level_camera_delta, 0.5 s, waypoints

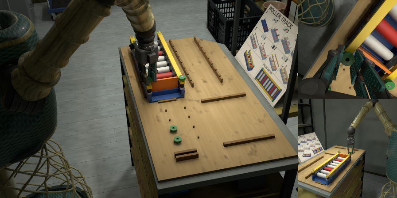R -46 858 1301, 1 100 1, 85 -1 53, 25. Base. Camera 989, -3 60 80, 100 5 0

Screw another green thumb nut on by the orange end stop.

R500509500500500500475 B500500500
